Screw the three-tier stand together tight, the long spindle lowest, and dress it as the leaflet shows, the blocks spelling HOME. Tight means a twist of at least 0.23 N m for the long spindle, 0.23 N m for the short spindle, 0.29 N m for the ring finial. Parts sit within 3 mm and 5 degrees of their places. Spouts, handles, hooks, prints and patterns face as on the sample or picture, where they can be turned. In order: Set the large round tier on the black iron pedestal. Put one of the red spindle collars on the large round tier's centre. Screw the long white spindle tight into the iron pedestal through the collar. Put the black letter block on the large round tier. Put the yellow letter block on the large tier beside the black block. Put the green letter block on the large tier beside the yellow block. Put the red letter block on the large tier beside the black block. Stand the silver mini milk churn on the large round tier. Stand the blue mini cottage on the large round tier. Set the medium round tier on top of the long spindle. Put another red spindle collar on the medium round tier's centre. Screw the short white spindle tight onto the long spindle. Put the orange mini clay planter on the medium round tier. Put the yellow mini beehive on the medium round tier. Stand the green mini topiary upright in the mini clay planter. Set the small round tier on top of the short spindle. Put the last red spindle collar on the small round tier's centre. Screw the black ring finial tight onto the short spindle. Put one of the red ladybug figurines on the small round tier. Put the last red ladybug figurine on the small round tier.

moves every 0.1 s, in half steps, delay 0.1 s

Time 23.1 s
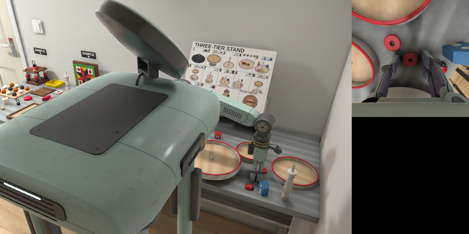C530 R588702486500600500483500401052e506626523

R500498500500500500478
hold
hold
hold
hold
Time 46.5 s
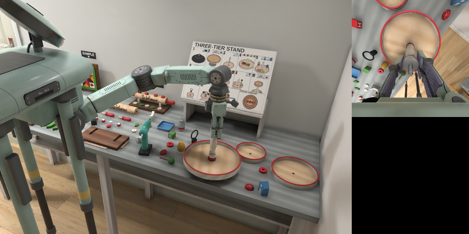C530 R542659500500600500502500400030e466619545

R500500500500610500500
R500500500500608500500
R500500500500612500500
R499500502500612500500
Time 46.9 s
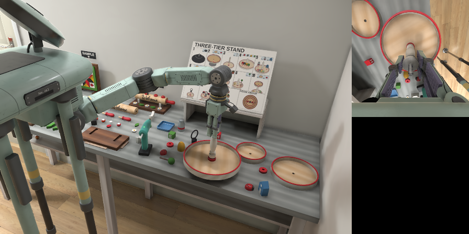C530 R542659500500600500433499426030e467621544

R499500502500610500500
R499500502500610500500
R500500500500610500500e498494499
R500500500500610500500
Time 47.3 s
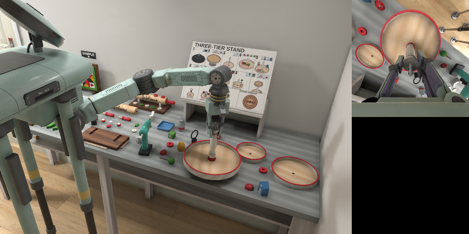C530 R542659500499600500400499495030e468623544

R500502500500612500500
R500502500500610500500
R500502500498610499500
R502502501498608499500
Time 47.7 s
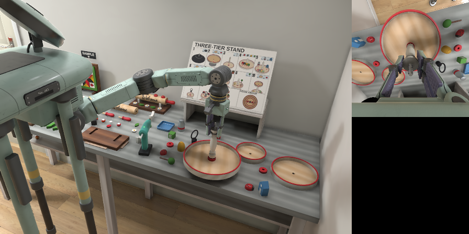C530 R542659500500600500426500567030e468623544

R502502501500610500500e496490500
R502502501498610499500
R500502500498606499500
R500502500500588500500
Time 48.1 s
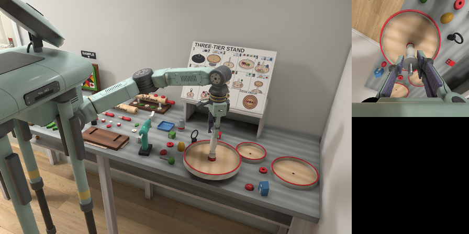C530 R542659501500600500493500600030e467622545

R500500500500564500500
R500500500500534500500
hold
hold
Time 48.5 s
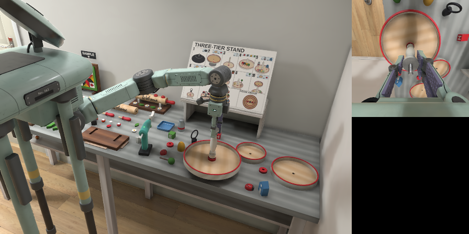C530 R542659501500600500540500592030e467623545

hold
R500502500500500500513
hold
hold
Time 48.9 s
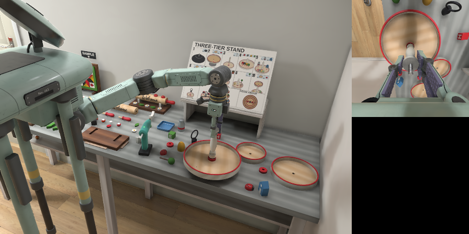C530 R542659501500600500540500591033e467623545

hold
hold
hold
R501500498500490500500
R500500500500470500500
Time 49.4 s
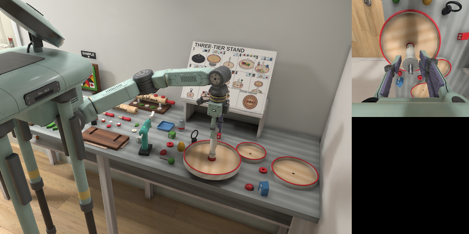C530 R542660501500600500540500591044e467623545

R500500500500442500500
R502498501500412500500
R502498501500394500500
R500500500500388500500
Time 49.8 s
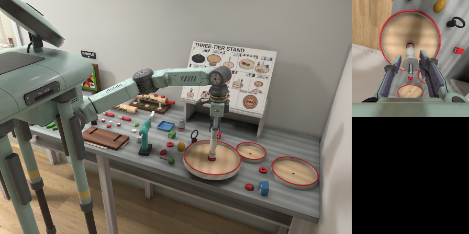C530 R542660500500600500504500600044e467622545

R498502499500390500500
R500500500500388500500
R500498500498388499500
R500500500498388499500
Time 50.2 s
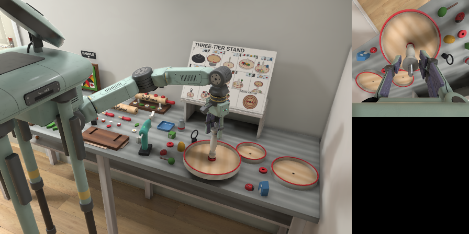C530 R542660500499600500431499573044e467620544

R499502502500386500500
R500500500500386500500
R501498498500390500500
R500500500500388500500
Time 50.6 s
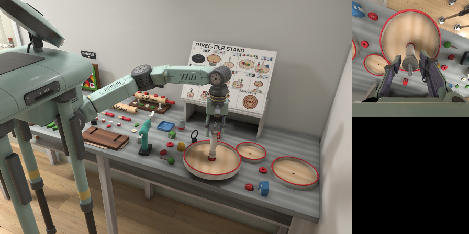C530 R542660500500600500400500502044e466618545

R500500500500390500500e493480497
R500500500500388500500
R500498500500386500500
R500500500500390500500
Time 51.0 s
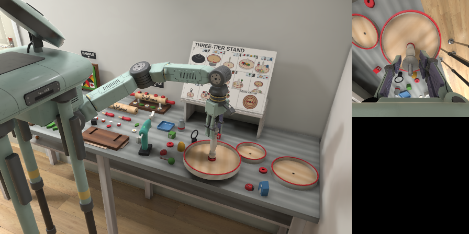C530 R542659500500600500429500430044e464614544

R500500500500388500500
R500500500500388500500
R500500500500388500500e500498500
R500500500500388500500
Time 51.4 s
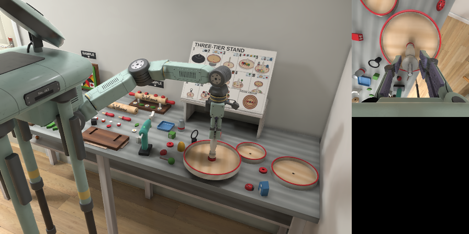C530 R542660500500600500490500401044e463611543

R500502500500386500500
R500498500500388500500e502504501
R500498500500388500500
R500502500500386500500
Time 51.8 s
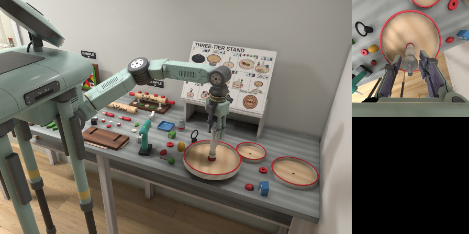C530 R542659500500600500571500429044e463611543

R500500500500388500500e500502500
R498500499500388500500
R501500503500388500500e500500500
R500498500500386500500
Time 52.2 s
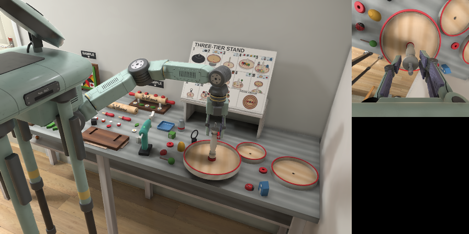C530 R542660500500600500600500501044e463611543

R501500498500400500500
R500502500500422500500
R500500500500452500500
hold
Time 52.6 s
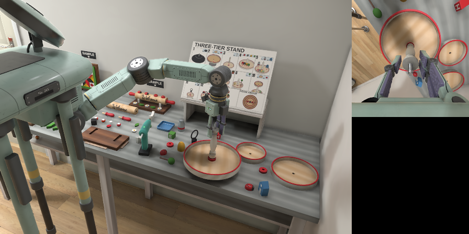C530 R542660500500600500576500565044e463609542

hold
R500500500500500500500
R500500500500500500486
hold
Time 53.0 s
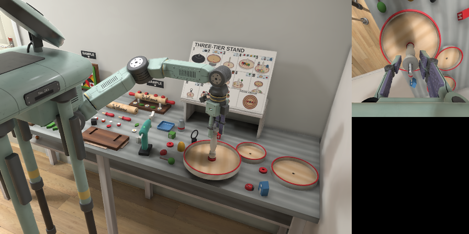C530 R542659500500600500569500572044e463608542

hold
hold
hold
hold
R500500500500510500500
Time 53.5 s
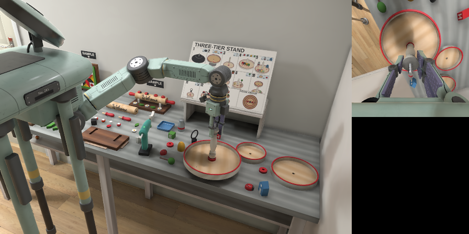C530 R542659500500600500570500572031e463608542

R500500500500530500500
R500500500500558500500
R500500500500586500500
R500500500500606500500
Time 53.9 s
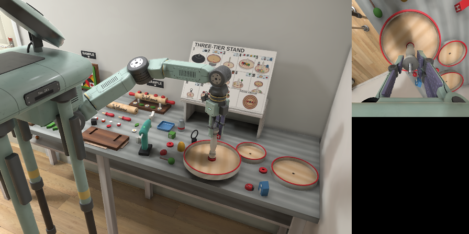C530 R542659500500600500583500556031e463609542

R500500500500612500500
R500500500500612500500
R500500500500614500500
R500500500500614500500
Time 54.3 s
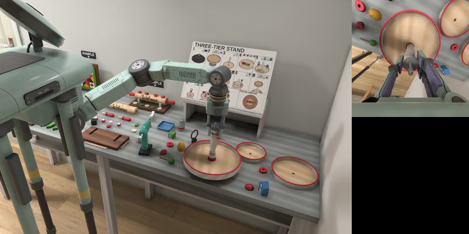C530 R542659500500600500599500484031e464612543

R500500500500612500500
R500500500499612502500
R500500500499610502500
R501500498500612500500
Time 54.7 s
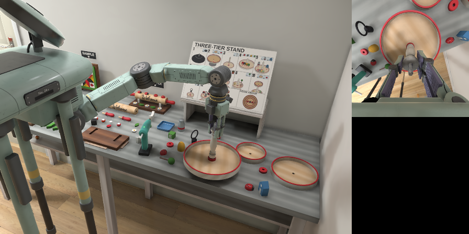C530 R542660501500600500557500418031e465616544

R501500498498612499500
R501500498498612499500
R500502500500610500500
R500502500500614500500
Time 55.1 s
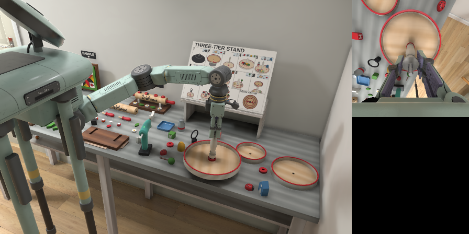C530 R542660501500600500482500402031e466618545

R500502500500612500500
R500502500500614500500
R500502500500612500500
R498502499500596500500
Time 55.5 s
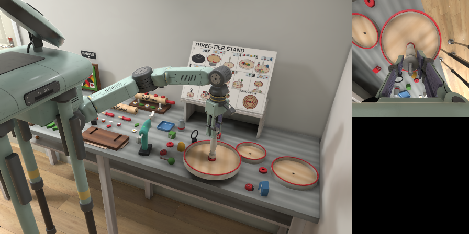C530 R542660501500600500417500445031e467621545

R498502499500570500500
R500502500500548500500
R500502500500538500500
R500502500500536500500
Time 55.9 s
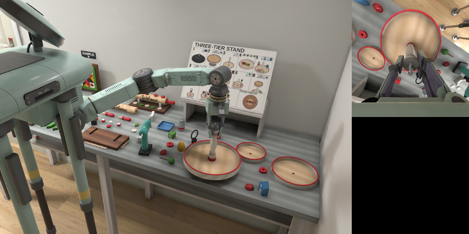C530 R542660500500600500400500495031e467622545

R500502500500536500500
R500502500500552500500
R500502500500580500500
R500502500500602500500e500498500
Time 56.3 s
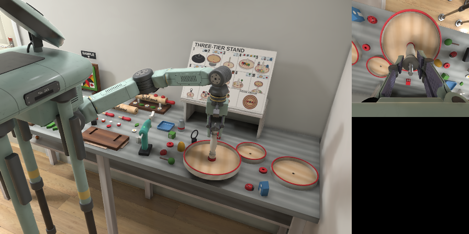C530 R542660500500600500403500525031e467623545

R500502500500610500500
R499502502500614500500
R499502502500612500500
R499502502500612500500
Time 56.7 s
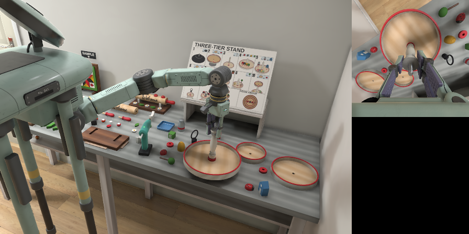C530 R542660500500600500446500584031e468623545

R500502500500612500500
R500502500500598500500
R499502502500576500500
R499502502500550500500
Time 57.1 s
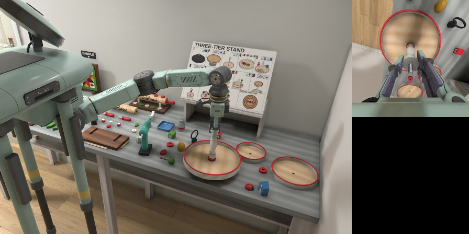C530 R542660500500600500519500598031e468624545

hold
R499502502500506500500
hold
hold
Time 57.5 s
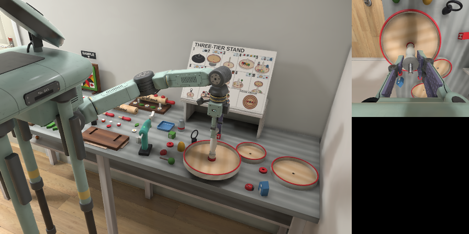C530 R542660500500600500541500591031e468625545

R502502501500498500512
hold
hold
R500500500
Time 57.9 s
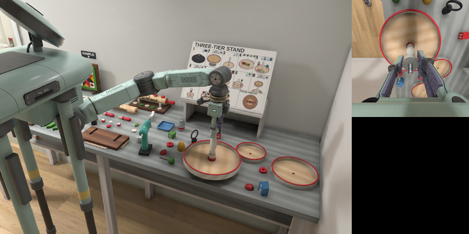C530 R542660500500600500541500591035e468625545

hold
hold
R500498500500488500500
R500500500500470500500
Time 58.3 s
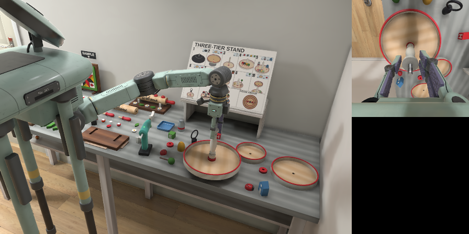C530 R542660500500600500541500591043e468625545

R500500500500442500500
R499500502500414500500
R499500502500396500500
R500500500500388500500
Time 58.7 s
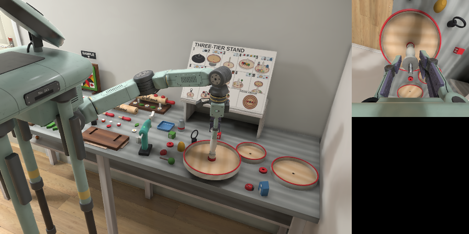C530 R542660500500600500504500600043e468624545

R501500498500388500500
R500500500500388500500
R500500500500386500500
R500500500500388500500
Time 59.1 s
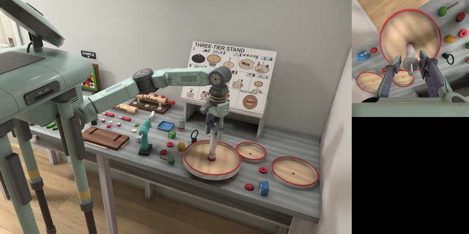C530 R542660500500600500432500573043e467622545

R500500500500388500500
R500500500500386500500
R500498500500388500500
R500500500500388500500
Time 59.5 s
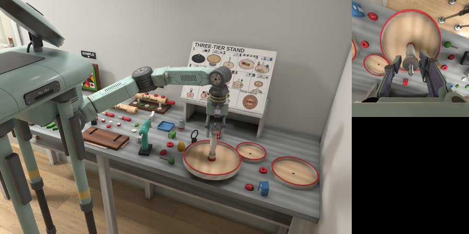C530 R542660500500600500400500502043e466620545

R500500500500388500500
R500500500500388500500
R500500500500388500500
R500500500500390500500
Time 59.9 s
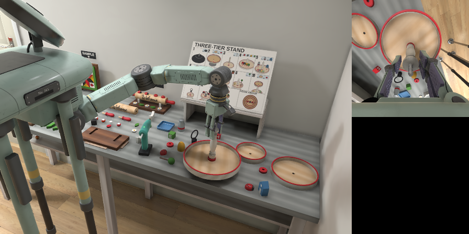C530 R542660500500600500429500430043e466617544

R500500500500388500500
R500498500500386500500
R500500500500388500500
R500500500500388500500
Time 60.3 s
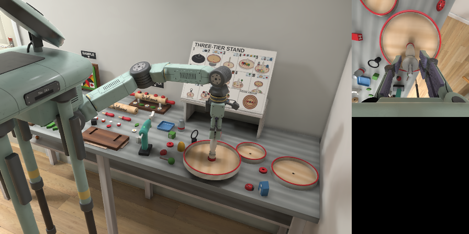C530 R542660500500600500500500400043e465614544

R500500500500386500500
R500500500500386500500e496492499
R500500500500386500500
R500500500500390500500e499494497
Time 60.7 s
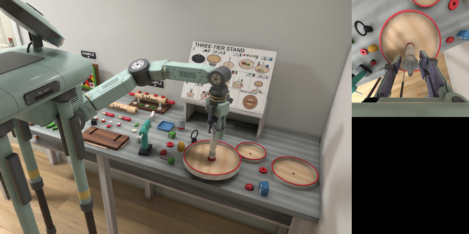C530 R542660500500600500572500430043e464612543

R500498500500388500500e500498500
R500500500500386500500e504508501
R500502500500388500500
R500502500500390500500
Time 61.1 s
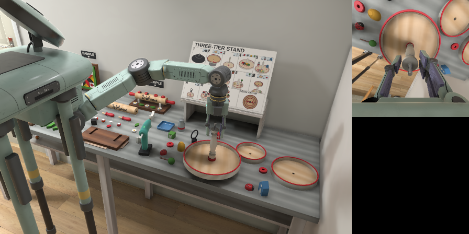C530 R542660500500600500600500502043e464611543

R500498500500402500500
R500498500500424500500
R500500500500452500500
R500500500500478500500
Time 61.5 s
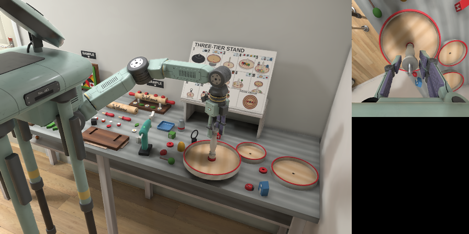C530 R542660500500600500576500565043e463609542

hold
hold
R500500500500502500486
hold
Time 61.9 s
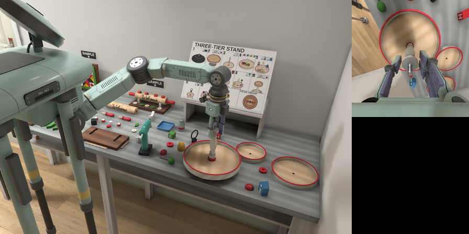C530 R542660500500600500569500572043e463608542

hold
hold
hold
hold
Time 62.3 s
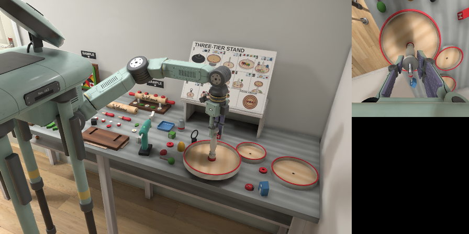C530 R542660500500600500570500572031e463608542

R500500500500510500500
R500500500500530500500
R500500500500558500500
R500500500500588500500
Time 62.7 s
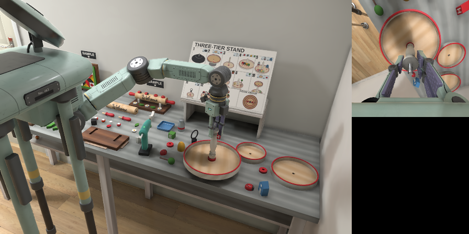C530 R542660500500600500579500562031e463609542

R500502500500606500500
R500502500500612500500
R500502500500612500500
R500502500500610500500
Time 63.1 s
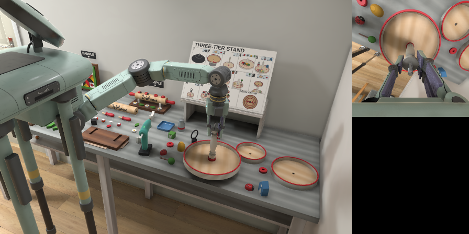C530 R542660500500600500600500492031e464612543

R500502500500610500500
R500502500500612500500
R502502501500612500500
R502502501500612500500
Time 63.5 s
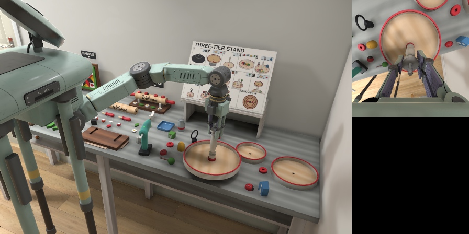C530 R542660500500600500565500424031e465615544

R500502500500612500500
R500502500500612500500
R500502500500612500500
R500502500500614500500
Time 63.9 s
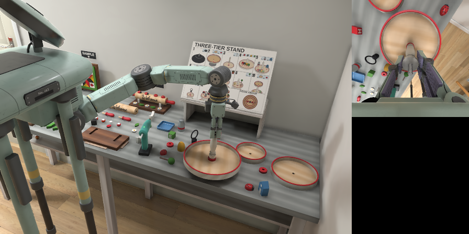C530 R542660501500600500491500400031e466618545

R500502500500612500500
R501502498500614500500
R501502498500612500500
R500502500500612500500
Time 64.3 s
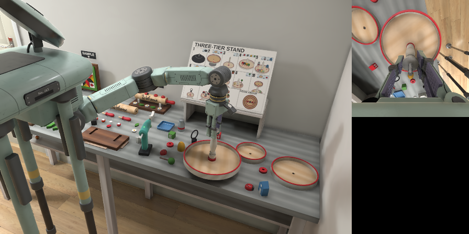C530 R542660501500600499423500436031e466620545

R500502500500614500500
R500502500500612500500
R501502498500596500500
R501502498500568500500
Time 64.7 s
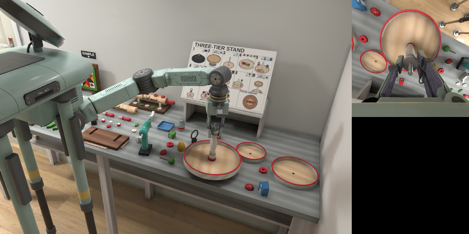C530 R542660501500600499401500510031e467622545

R500502500500546500500
R500502500500538500500
R500502500500536500500
R500502500500536500500
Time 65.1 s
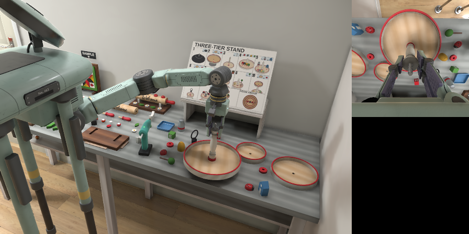C530 R542660501500600500410500543031e467623545

R501502498500554500500e496490500
R498502499500580500500
R498502499500602500500
R500502500500610500500
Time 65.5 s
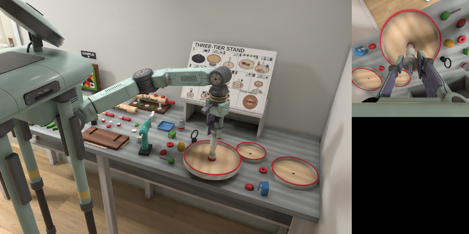C530 R542660501500600500438500578031e467622545

R500502500500614500500
R500502500500610500500
R500502500500598500500
R500502500500578500500
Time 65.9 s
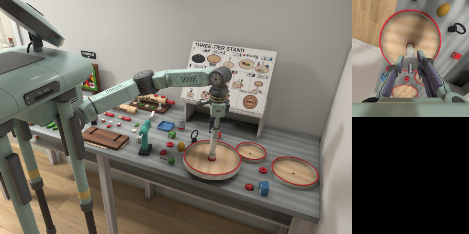C530 R542660500499600500512500599031e468624545

R500502500500548500500
R500502500500522500500
hold
hold
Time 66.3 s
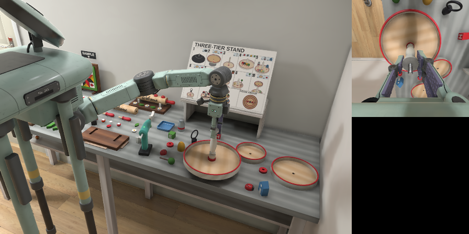C530 R542660500500600500541500591031e468624545

R500502500500500500512
hold
hold
hold
